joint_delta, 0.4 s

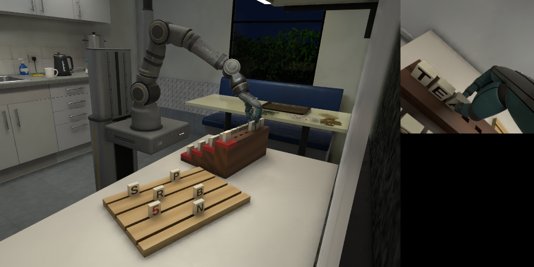R joints -7 12 5 108 -31 29 46, 534 72 1007, 0 0 -100, 98 -18 0, 2, tips 13 29 104, 13 50 105, 5 38 53. Torso joints 550. Base. Camera 848 -833 1274, -49 81 -32, 85 52 4

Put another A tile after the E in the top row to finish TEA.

R499502498502496497504503t500497500i500503500m500500500 B500500500
